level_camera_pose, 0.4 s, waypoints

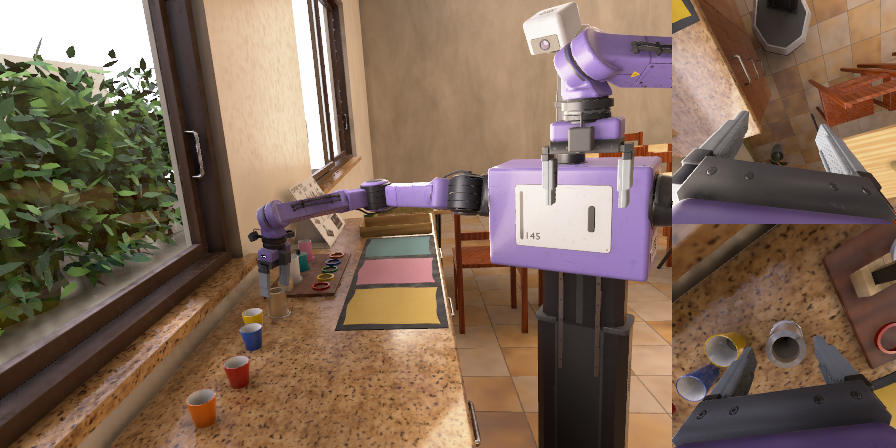R -222 456 1253, -12 99 7, 49 0 87, 80. L 382 168 731, 0 100 0, 78 0 -63, 94. Base. Camera 543, -2 23 97, 99 10 0
R444614563488599507549500587080 L596542433500600500578500437094 B500500500

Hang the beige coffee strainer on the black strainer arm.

R445618564488599506549500587080
